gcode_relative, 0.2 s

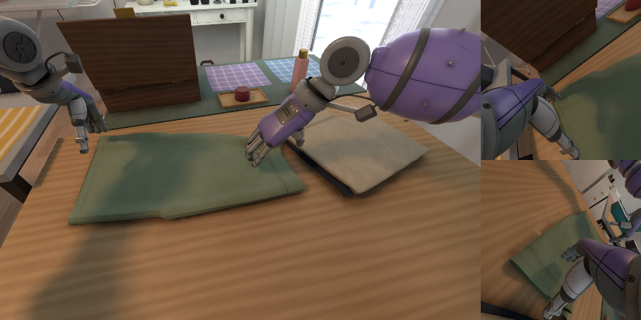R 539 -202 54, 30 -15 -94, -8 98 -18, 96, tips 15 -12 123, 21 105 124, 4 106 125, -13 107 121. L 679 198 77, -26 1 -97, -97 4 26, 96, tips 15 12 123, 21 -106 124, 4 -106 126, -13 -107 122. Base. Head -16 45. Camera 218 -22 384, 68 -19 -71, -27 -96 0

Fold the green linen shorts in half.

T1 G91 G1 X-16.5 Y0.7 Z10.0 A3.8 B6.8 C-3.2 S96.0
